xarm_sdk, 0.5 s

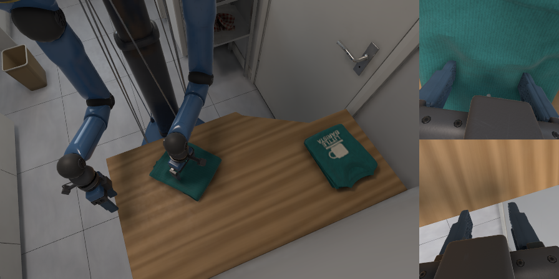R 448 -285 91, 34 12 -93, 94 1 34, 55. L 394 -2 24, 0 0 -100, -61 79 0, 94. Base. Camera 763 8 987, -42 12 -90, 36 93 -4
right.set_servo_cartesian([447.8, -284.7, 91.1, 159.8, -6.3, 92.9])
right.set_gripper_position(498)
left.set_servo_cartesian([393.5, -2.2, 23.8, -180.0, 0.0, -142.4])
left.set_gripper_position(848)
base.move(0.0, 0.0, 0.0)

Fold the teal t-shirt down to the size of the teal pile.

right.set_servo_cartesian([448.0, -284.6, 91.0, 159.9, -6.3, 92.9])
left.set_servo_cartesian([388.1, -0.9, 23.4, -180.1, 0.0, -160.2])
left.set_gripper_position(850)
base.move(-0.2, 0.0, 0.0)
